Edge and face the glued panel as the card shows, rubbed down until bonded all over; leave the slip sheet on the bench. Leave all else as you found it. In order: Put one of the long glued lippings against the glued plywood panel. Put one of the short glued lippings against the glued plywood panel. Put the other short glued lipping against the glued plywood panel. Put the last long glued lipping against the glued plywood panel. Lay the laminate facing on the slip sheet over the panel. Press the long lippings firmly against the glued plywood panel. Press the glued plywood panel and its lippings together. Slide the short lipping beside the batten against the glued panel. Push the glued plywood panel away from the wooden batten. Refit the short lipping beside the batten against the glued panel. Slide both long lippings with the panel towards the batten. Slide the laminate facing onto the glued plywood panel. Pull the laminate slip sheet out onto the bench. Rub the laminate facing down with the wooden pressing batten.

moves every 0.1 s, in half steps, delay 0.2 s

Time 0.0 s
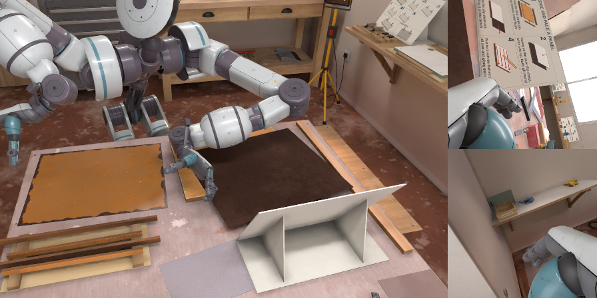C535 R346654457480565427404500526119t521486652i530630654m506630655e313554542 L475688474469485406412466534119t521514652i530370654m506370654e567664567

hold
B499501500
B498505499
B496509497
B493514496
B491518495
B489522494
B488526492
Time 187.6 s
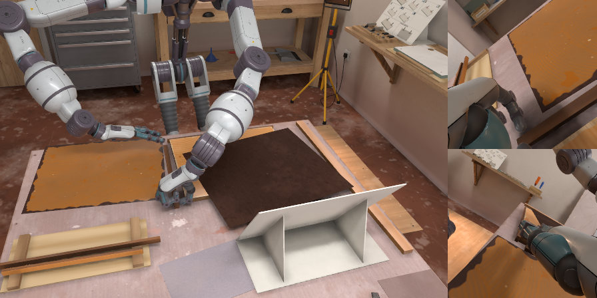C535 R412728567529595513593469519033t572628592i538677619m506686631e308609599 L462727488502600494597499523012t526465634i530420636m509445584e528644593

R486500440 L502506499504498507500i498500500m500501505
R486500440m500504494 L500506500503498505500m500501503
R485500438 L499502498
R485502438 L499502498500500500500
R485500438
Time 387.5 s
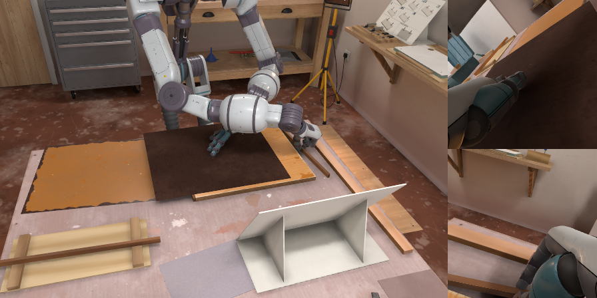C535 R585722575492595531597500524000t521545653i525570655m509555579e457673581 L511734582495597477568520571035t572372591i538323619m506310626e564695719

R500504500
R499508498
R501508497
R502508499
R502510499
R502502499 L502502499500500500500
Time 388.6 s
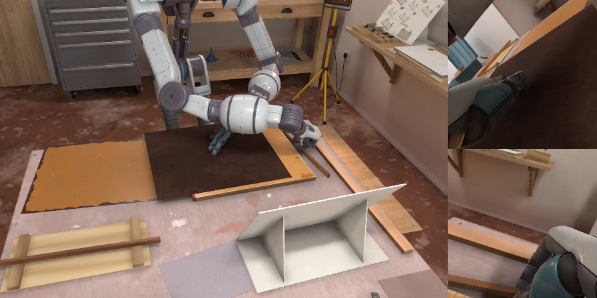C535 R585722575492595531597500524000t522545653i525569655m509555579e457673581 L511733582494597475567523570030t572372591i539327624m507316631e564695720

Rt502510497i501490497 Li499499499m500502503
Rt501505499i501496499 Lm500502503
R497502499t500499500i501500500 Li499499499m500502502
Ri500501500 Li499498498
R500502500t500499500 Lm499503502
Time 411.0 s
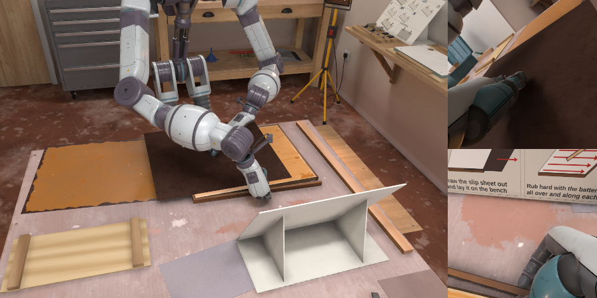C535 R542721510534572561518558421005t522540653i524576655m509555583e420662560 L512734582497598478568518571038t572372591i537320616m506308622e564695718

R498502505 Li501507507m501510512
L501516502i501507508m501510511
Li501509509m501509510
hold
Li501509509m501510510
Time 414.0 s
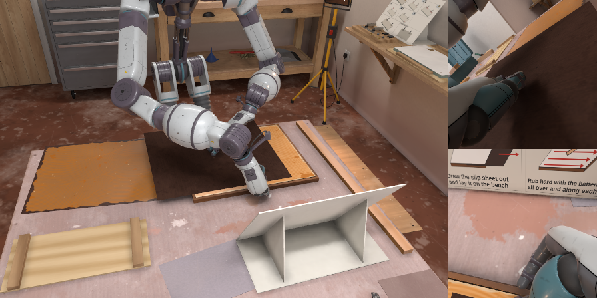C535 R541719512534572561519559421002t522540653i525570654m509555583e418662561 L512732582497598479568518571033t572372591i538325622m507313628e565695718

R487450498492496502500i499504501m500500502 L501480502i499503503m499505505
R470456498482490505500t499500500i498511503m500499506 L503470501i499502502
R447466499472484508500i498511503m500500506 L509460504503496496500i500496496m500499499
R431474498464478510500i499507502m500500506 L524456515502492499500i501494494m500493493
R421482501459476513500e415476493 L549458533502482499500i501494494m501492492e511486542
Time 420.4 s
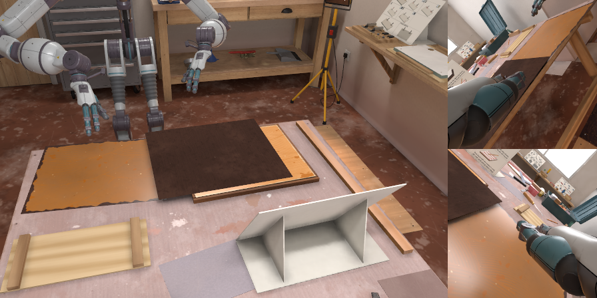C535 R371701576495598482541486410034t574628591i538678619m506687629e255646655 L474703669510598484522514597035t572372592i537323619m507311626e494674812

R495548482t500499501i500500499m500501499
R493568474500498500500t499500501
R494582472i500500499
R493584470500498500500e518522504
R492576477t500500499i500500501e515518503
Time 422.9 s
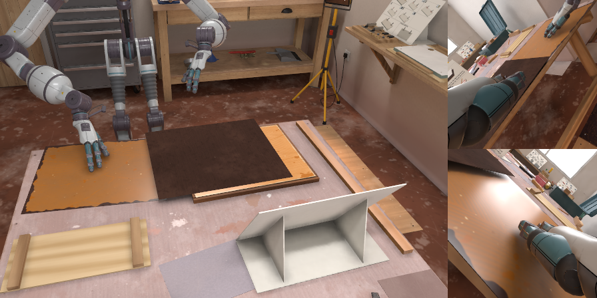C535 R368738567497598479543482411038t572628592i539680616m507693622e262660661 L474703669510598484522514597035t572372592i537323619m507311626e494674812

R443516521509496504500i499492509m500490511
R440518523510496506500i499494507
R438518524510496506500m499490511
R438520524i498494507m499490511
R440520523512498505500
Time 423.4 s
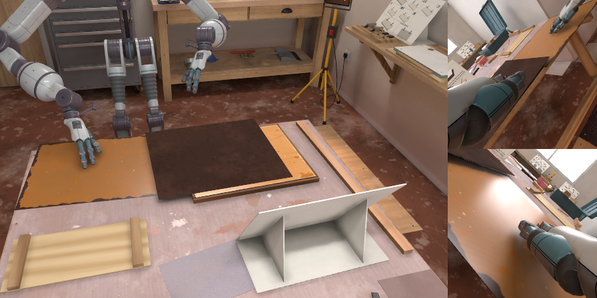C535 R357738571498597477547481414037t572628592i539679617m507691624e251654666 L474703669510598484522514597035t572372592i537323619m507311626e494674812

R443518521512498505500i498493508m499489512
R455520517512498505500
R469520510i499493509m500488512
R480520506i499493509
Ri498492510m500488513
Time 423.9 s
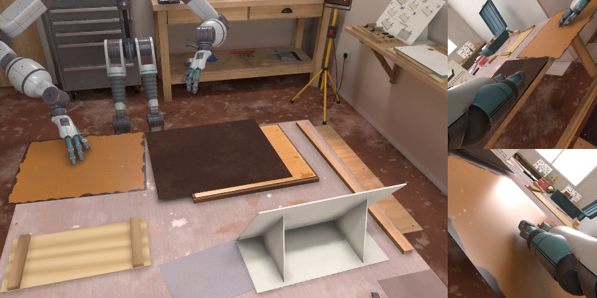C535 R344739576500597477551480416037t572628592i538679617m506691624e242649672 L474703669510598484522514597035t572372592i537323619m507311626e494674812

Ri498492509
Ri498491509m500488513
hold
R492518502m500488512
R492516502
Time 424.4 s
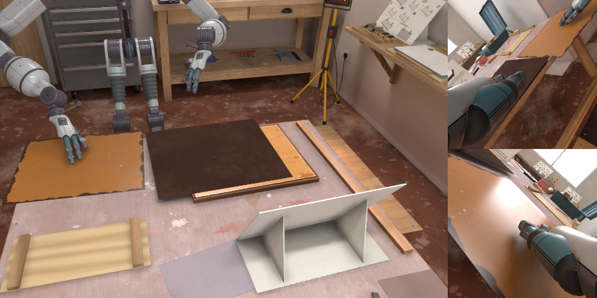C535 R344738576500597477551480416036t572628592i538678619m506690626e241649672 L474703669510598484522514597035t572372592i537323619m507311626e494674812

R492512502
R492506502e504480478
R494500501i499494507e504478478
R496494500e502482483
R496488500i499497504m500493507
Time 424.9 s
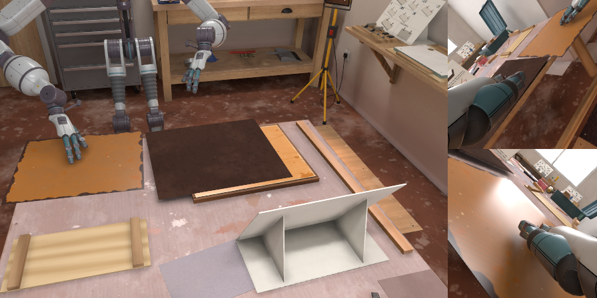C535 R343737576499598478551481416032t572628592i537674623m506686629e241647671 L474703669510598484522514597035t572372592i537323619m507311626e494674812

R496478502i499496504
R497466504505502504500i500500499m500495504
R501458511501504502500i501504495m500503497
R504460529490510498500i501507492m500509491
R508470550478516496500m500509491
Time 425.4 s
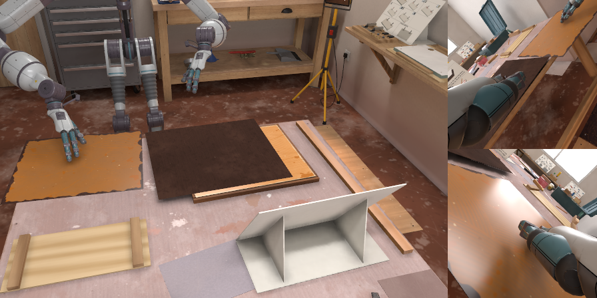C535 R343728578497598479549483414029t572628592i537673624m506682634e239643670 L474703668510598484522514597035t572372592i537323619m507311626e494674812

R513480570468522495500m500506494
R516484580460528494500e497560567
R519488587456530494500
R520488589453530493500
R519490592453530493500
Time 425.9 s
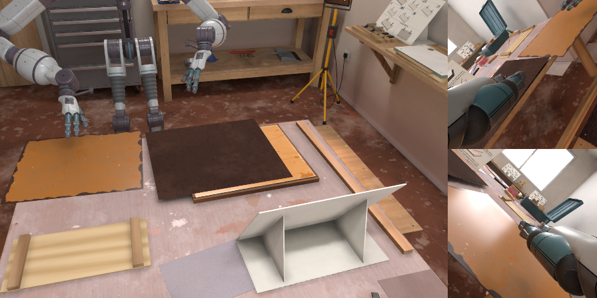C535 R346722594496588453528456415035t572628592i537677619m506690626e237655686 L474703669510598484522514597035t572372592i537323619m507311626e494674812

R521490591453530493500e546588569
R518496576452522491500e544574558
R513506554453510489500e534554547
R508520528453496489500e520528530
R504530503453480489500e509510509
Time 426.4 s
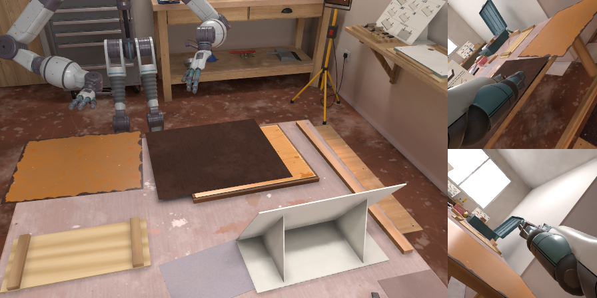C535 R350719614492560420504420440035t572628592i537677619m506690626e245674703 L474703669510598484522514597035t572372592i537323619m507311626e494674812

R499536489456472490500e503502494
R497540486461470491500e508504485
R500528487468474492500
R500520491479482495500
R500512496489490497500
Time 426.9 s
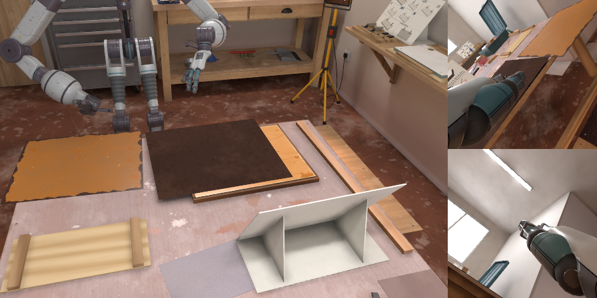C535 R351725611514529405505404471035t572628592i537677619m506690626e248676702 L474703668510598484522514597035t572372592i537323619m507311626e494674812

hold
hold
hold
Rt507496502i500497504m500499501
Rt525472518i498490512m500489510
Rt524436541i495472525m500472521
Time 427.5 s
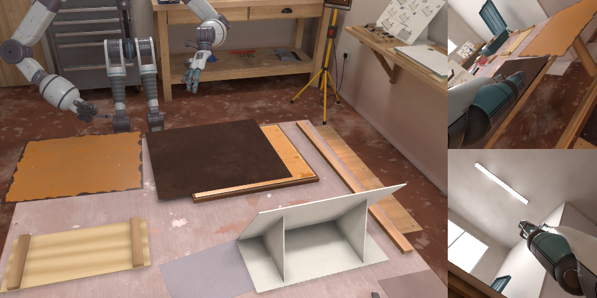C535 R351726611519524405505403476035t573627592i537677620m506690626e249676701 L474703669510598484522514597035t572372592i537323619m507311626e494674812

Rt492403556i493461528m500455524
Rt437390546i495470519m500460517
Rt432419523i497478510m500473508
Ri499490504m500484502
Rt483481496
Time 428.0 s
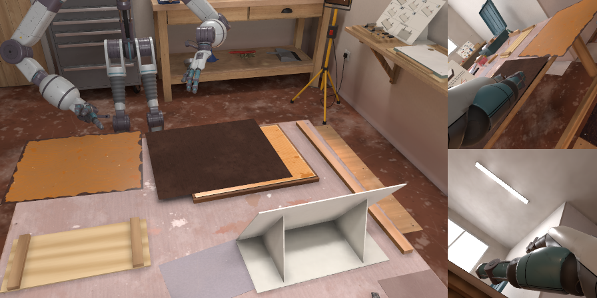C535 R351726611519524405505403476102t559516655i530636651m506642653e249676701 L474703669510598484522514597035t572372592i537323619m507311626e494674812

Rt489497499i500499500
R501500497t492504500i500497500m500495500
R502500495t494509500i500494500m499492500
R502500487t498511500i500494499m499490500
R503502480497500499500t500510500m500489500
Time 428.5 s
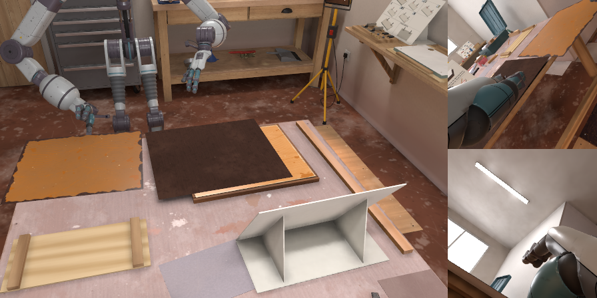C535 R351726610519524405505403476113t522491653i529621656m506628654e249676701 L474703669510598484522514597035t572372592i537323619m507311626e494674812

R505502475i500494499m500489500
R504502473497500499500t500503498i500492499m500489500
R504502473t500505500i500490500m500489501
R505502475497500499500t500508500i500490500m500489500
R505500475t500510500i500489500m500489500
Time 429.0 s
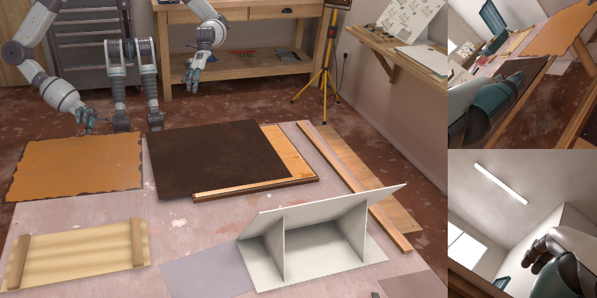C535 R352726604519522404504402478087t522504653i529611654m506611654e252678698 L474703669510598484522514597035t572372592i537323619m507311626e494674812

R505502475497500499500t500511500i500489500m500489500
R505502475t500510500i501489500m500489500
R504502473498500501500t500510500i501489500m500489500
R505502475497500499500t500510500i500495500m500495500
R506502477497500499500t500510500i500495500m500495500
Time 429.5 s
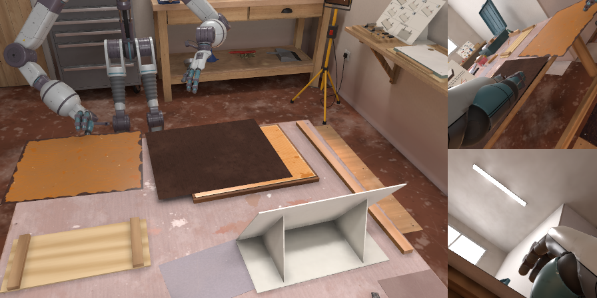C535 R353727597519520404504402481055t522518653i530594655m506593654e256679695 L474703669510598484522513597035t572372592i537323619m507311626e494674812

R504502482t500502500m500498500
R501500486i500500501m500499500
R499502494500500500500t500501500i500499500m500499500
R499500498t500504499i500497499
Rt501515498i500490498m500495499
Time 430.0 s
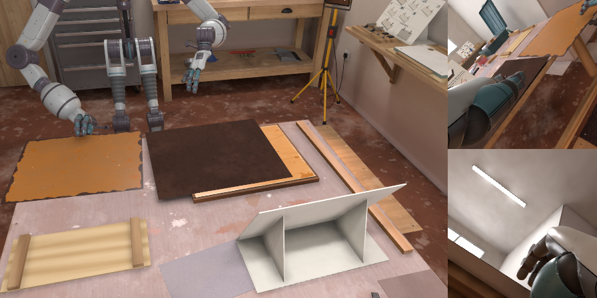C535 R354727592519518404504402482043t522525653i530589655m506588654e258680693 L474703669510598484522514597035t572372592i537323619m507311626e494674812

Rt500502500i500499500m500499500
Ri500503501m500501501
Ri500505501m500502501
Ri500502500
R502500499
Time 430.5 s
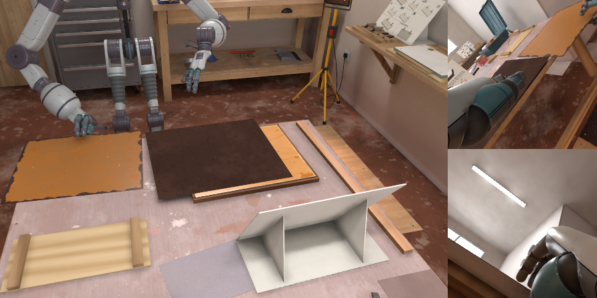C535 R354727592519518404504402482035t522531653i530586655m506586655e258680693 L474703669510598484522514597035t572372592i537323619m507311626e494674812

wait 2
Rt500501500m500498500
Rt500505500i500496500m500495500
Rm500494500
Rt500505500i500496500m500494499
Rt500504500i500496500m500494499
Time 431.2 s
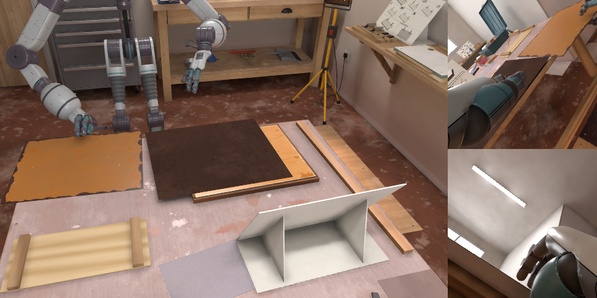C535 R354727592519518404504402482030t522533653i530584654m506582655e259680693 L474703669510598484522514597035t572372592i537323619m507311626e494674812

Rt500504500i500496500m500494500
Rt500504500i500496500
Rt500504500i500496500m500495500
Rt499504500i500496500m500495500
Rt499504500i500495500m500495500
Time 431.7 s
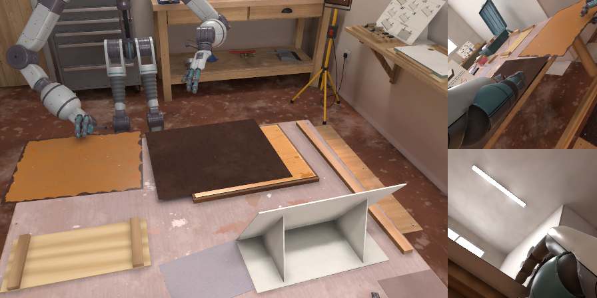C535 R354727592519518404504402482017t522539653i530578654m506574655e259680693 L474703669510598484522514597035t572372592i537323619m507311626e494674812

Rt500504500i500495500m500495500
Rt500505500i500495500m500495500
Rt500505500i500495500m500495500
Rt500502500i500495500
Rt500499500i500495500
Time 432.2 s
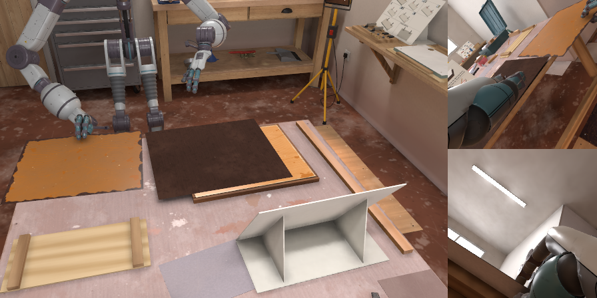C535 R354727592519518404504402482004t521544654i530571655m506566655e259680693 L474703669510598484522514597035t572372592i537323619m507311626e494674812

Ri500495500
Rt501510497i500496498m500497498
Rt502521493i499491495m500494497
Rt503530488i499485492m501490495
Rt503528488
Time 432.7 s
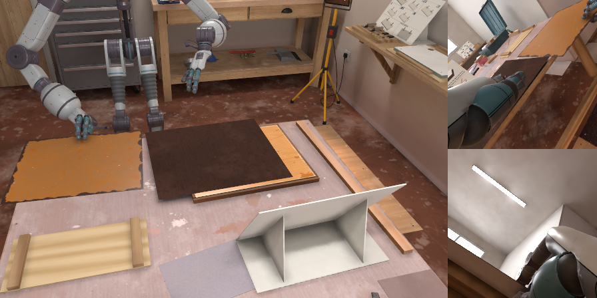C535 R354727592519518404504402482000t522547653i530564653m506564654e259680693 L474703669510598484522514597035t572372592i537323619m507311626e494674812

Rt503527489m501490495
hold
hold
Rm501489495
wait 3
R501488497 L515500503500498500500
R502472495 L532498505500496500500
R503450489e478478489 L556496511500492500500
R503430485503500501500e472470486 L578494515500490500500
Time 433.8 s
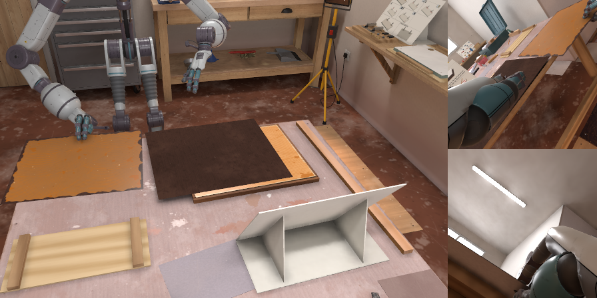C535 R355724591519518403504402482000t521548653i529564653m506564654e257680693 L477703669510598484521513597035t572372592i537323619m507311626e495673813

R504414478507500501500e463462486 L594492518500488500500
R506406474512500501500e460458485 L599492520500486500500
R509400470514500501500e461456482 L600494522500486500500
R507396467518500504500e463452481 L602494521500488500500
R509396466522498504500e464450479 L601494519499488498500
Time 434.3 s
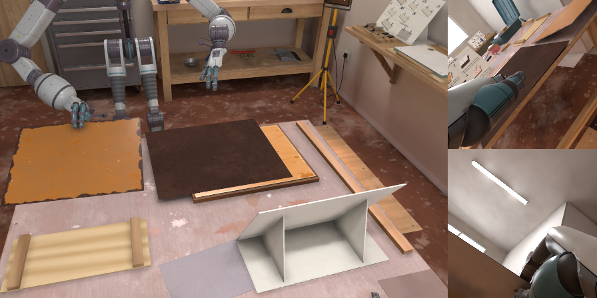C535 R356702585518526405505403474000t521548652i529564653m506564654e248669688 L502701674511598485509514599035t572372592i537323619m507311626e498664820

R511394465524498503500e470448473 L601494519499486498500
R514394467530498505500e472444465 L602494521502486499500
R517392468533496507500e476436456 L602492521502486499500
R521398471536494508500i500487494m501488493e483432448 L596494519500486500500
R522398473538494507500e491430441 L594494518499488498500
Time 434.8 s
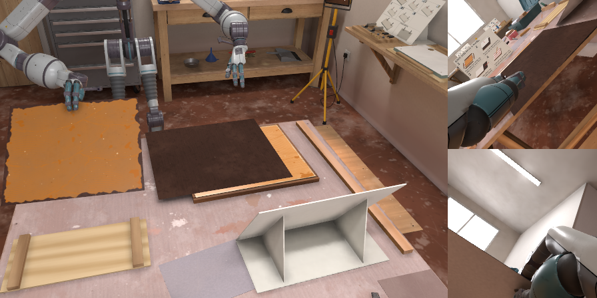C535 R359677577518548414510412454000t521549652i529564653m506564655e240655680 L527699679512598486499514599035t572372592i537323619m507311626e502658823

R522400473538494507500e497428436 L588494516501488497500
R522402473538492507500e504426432 L583494515500488500500
R524404476539490509500e512424433 L568494513500490500500
R529404482538484512500e518420432 L549496510499494498500
R536408490537476514500e522418434 L525496505
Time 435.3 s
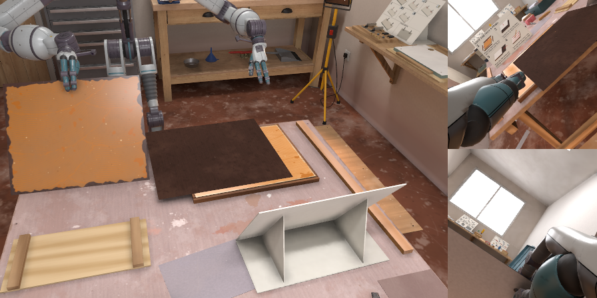C535 R365652570517575436520434428000t522549652i530564653m507564654e241636662 L551698684513598488487514598035t572372592i537323619m507311626e505655823

R540416499536470517500e526422438 L508500502
R543416504534466516500i499483493m499491495e532424442
R546420505534464516500e541430442
R548424506534462516500e554436440 L501502502
R551424507534462516500
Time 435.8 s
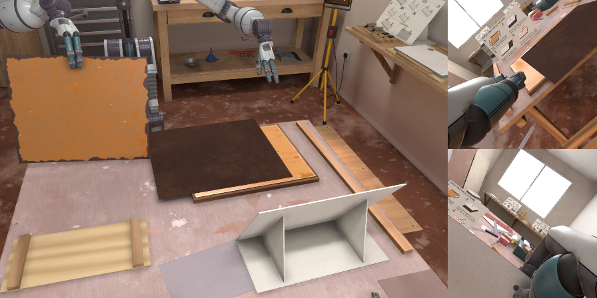C535 R375630570514593467548465420000t523549652i531566654m506562653e250615645 L556697685514598488486514598035t572372592i537323619m507311626e505655822

R553436510528460514500
R556452516520456512500
R557470522511454508500
R560484527505452504500
R562492528504450503500
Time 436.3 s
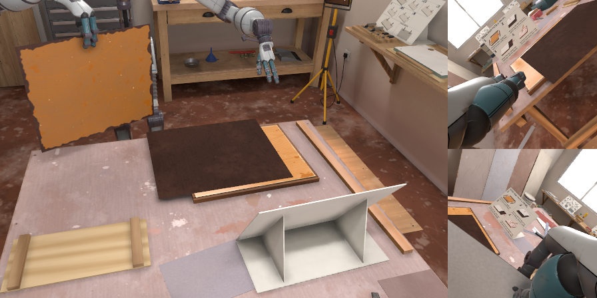C535 R389613575506600494580491440000t523549652i532565654m504563654e267605631 L556698685514598488486514598035t572372592i537323619m507311626e505655822

R565494529502450504500
R547494520501462502500e545496478
R521496509
hold
hold
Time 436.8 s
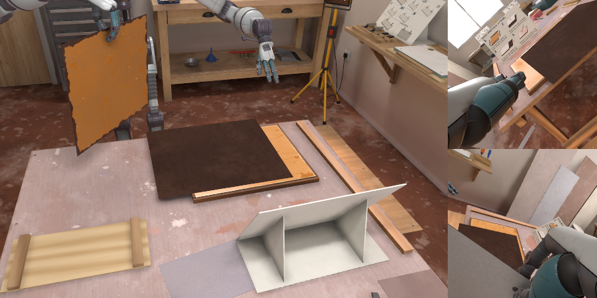C535 R404611581505600497597495476000t523549652i532565654m504563654e279604625 L556698685514598488486514598035t572372592i537323619m507311626e505655823

hold
Rt500526489i497485493m502489494
R504500498
R504502498 L502502499
hold
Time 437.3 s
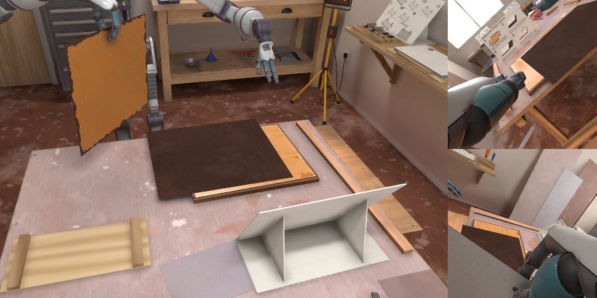C535 R403611581505600498597494476000t522549652i530565654m504563654e279604625 L556698685514598488486514598035t572372592i537323619m507311626e505655823

L500500500
hold
hold
R528494514501478502500
R554492525500456504500
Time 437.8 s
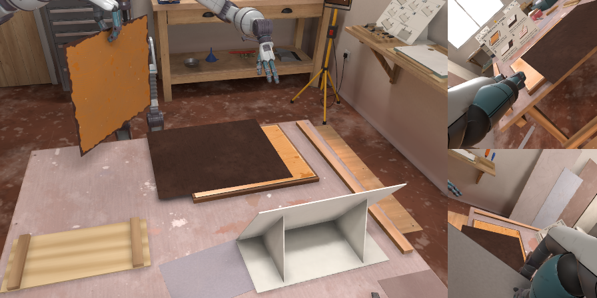C535 R403612581505600498597494476000t522549652i530565654m504563654e279605625 L556698685514598488486514598035t572372592i537323619m507311626e505655822

R568492530500448504500
R568494530502448504500
R566492530502448504500
R564490531500450504500e590484482
R564490531500450504500e592480485
